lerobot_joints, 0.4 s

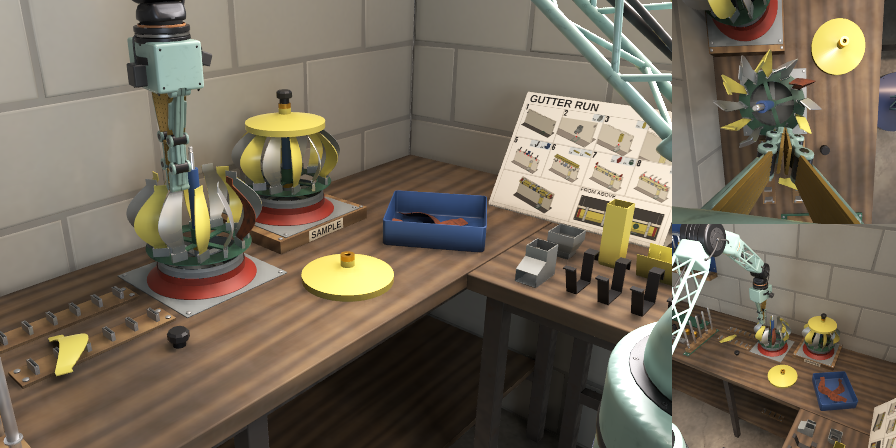R joints -1 45 83 0 51 -79, 922 16 1007, 1 0 -100, -99 17 -1, 0. Torso joints 149. Base. Camera -42 624 1371, 64 -67 -38, -73 -69 -1
{"j1.pos": -1.0, "j2.pos": 45.2, "j3.pos": 83.2, "j4.pos": 0.0, "j5.pos": 51.0, "j6.pos": -79.1, "grip.pos": 0, "t1.pos": 148.8, "forward.pos": 0.0, "left.pos": 0.0, "turn_left.pos": 0.0}

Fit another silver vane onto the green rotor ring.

{"j1.pos": -1.2, "j2.pos": 45.0, "j3.pos": 84.9, "j4.pos": -0.5, "j5.pos": 48.5, "j6.pos": -78.5, "grip.pos": 6, "t1.pos": 148.8, "forward.pos": 0.0, "left.pos": 0.0, "turn_left.pos": 0.0}
